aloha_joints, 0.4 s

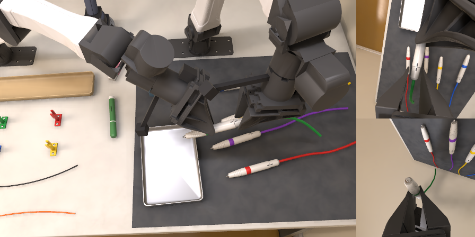R joints 60 53 40 22 82 -39, 409 294 172, 33 85 -42, -85 7 -52, 17. L joints -21 14 75 85 80 74, 403 355 194, 17 -12 -98, -98 -8 -16, 26. Camera 672 244 758, -44 -2 -90, 3 100 -4
[-0.363, 0.237, 1.304, 1.486, 1.402, 1.289, 0.35, 1.044, 0.932, 0.695, 0.384, 1.428, -0.685, 0.22]

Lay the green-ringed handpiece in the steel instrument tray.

[-0.368, 0.240, 1.297, 1.490, 1.402, 1.284, 0.35, 1.044, 0.932, 0.695, 0.384, 1.428, -0.685, 0.09]
